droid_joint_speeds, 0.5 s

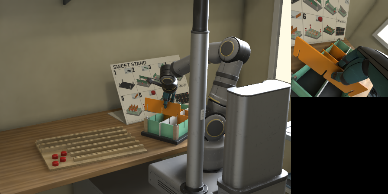R joints -71 -23 -65 133 -74 51 116, 436 -75 993, 24 9 -97, 48 -88 3, 0, tips 13 32 104, 18 44 105, 3 44 105. Torso joints 530. Base. Camera -1020 942 1597, 81 -50 -30, -53 -85 0

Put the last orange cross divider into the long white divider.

[0.04, 0.01, -0.06, 0.05, -0.07, -0.04, 0.06, 1.00, 0.000, 0.000, 0.000, 0.000, 0.000, 0.000, 0.000, 0.000, 0.000, 0.000, 0.000, 0.000, 0.000]
